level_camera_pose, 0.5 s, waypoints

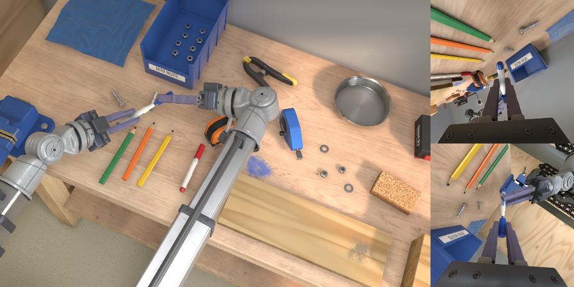R -64 1008 603, -93 30 21, -36 -83 -42, 15. L -145 1049 575, 66 47 59, -48 -33 81, 12. Camera 1162, 5 90 44, 100 -5 0
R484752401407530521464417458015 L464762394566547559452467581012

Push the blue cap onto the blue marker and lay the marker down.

R480754400408533521461418458000 L467760395568544559452467581000
